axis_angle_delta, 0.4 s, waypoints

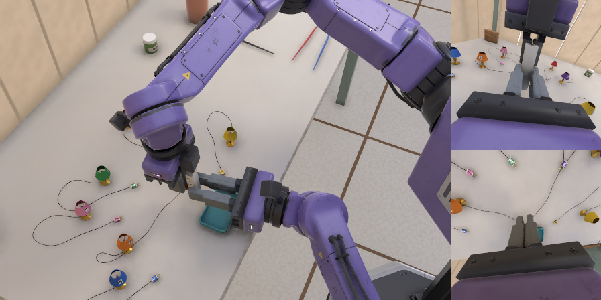R 515 -288 62, -9 -7 -99, -61 -78 11, 7. L 486 -261 71, 80 -59 -3, -59 -80 11, 19. Camera 590 196 774, -20 -58 -79, -94 33 -1

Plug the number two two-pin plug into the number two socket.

right position: -0.7 0.5 0.1; rotation: -0.77 -0.32 0.55 0.9; gripper: 0.0
left position: 0.0 0.0 0.0; rotation: -0.69 -0.32 -0.65 0.1; gripper: 0.0
